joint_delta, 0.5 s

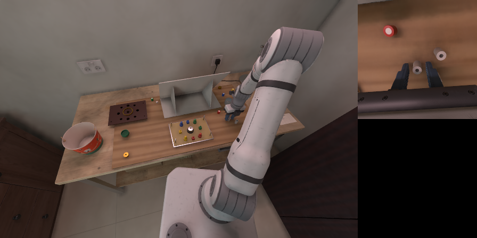R joints 16 38 113 0 29 -34, 530 -133 854, 0 0 -100, 31 -95 0, 33. Torso joints 521. Base. Head 5 54. Camera -3 156 1543, 58 5 -81, 8 -100 0

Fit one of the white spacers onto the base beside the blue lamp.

R500508501500490500467 B500500500 E500500
